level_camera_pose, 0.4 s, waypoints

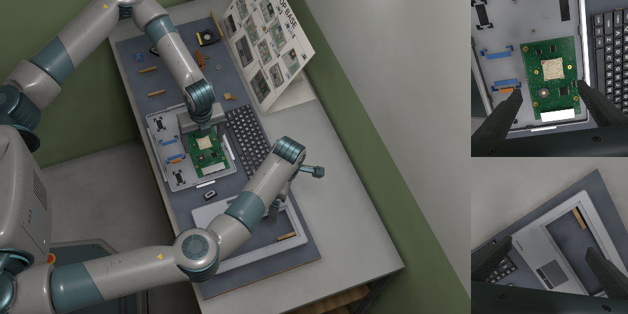R 143 1539 703, 0 100 0, -35 0 -94, 128. L -80 1591 907, 0 100 0, 94 -1 34, 96. Base. Camera 2510, 1 88 48, 100 -1 0
R536885426500600500465500406128 L480898477500600500594499534096 B500500500

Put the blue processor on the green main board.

R536885426500600500467500406128 L465898502500600500594500535086
